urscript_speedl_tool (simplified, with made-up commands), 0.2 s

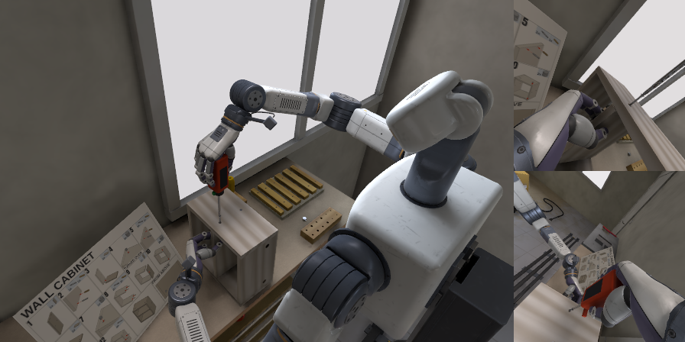R -80 595 687, -3 100 -7, -73 -7 -68, 36, tips 12 19 124, 21 69 126, 5 71 126, -13 61 122, -28 63 109. L -89 840 685, 72 17 67, 68 1 -73, 10, tips 15 -32 124, 24 -57 125, 6 -57 124, -10 -43 56, -22 -42 51. Base. Camera 1031, 2 64 77, 100 -4 0

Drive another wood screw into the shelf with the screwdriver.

right: speedl(in_tool([-0.002, -0.007, 0.025, 0.00, 0.00, 0.00]), a=5)
right: rq_move(199)
right: set_thumb([0.000, 0.000, 0.000])
right: set_index([0.000, 0.000, 0.000])
right: set_middle([0.000, 0.000, 0.000])
right: set_ring([0.000, 0.000, 0.000])
right: set_little([0.000, 0.000, 0.000])
left: speedl(in_tool([0.000, 0.000, 0.000, 0.00, 0.00, 0.00]), a=5)
left: rq_move(255)
left: set_thumb([0.000, 0.000, 0.000])
left: set_index([0.000, 0.000, 0.000])
left: set_middle([0.000, 0.000, 0.000])
left: set_ring([0.000, 0.000, 0.000])
left: set_little([0.000, 0.000, 0.000])
set_base([0.000, 0.000, 0.00])
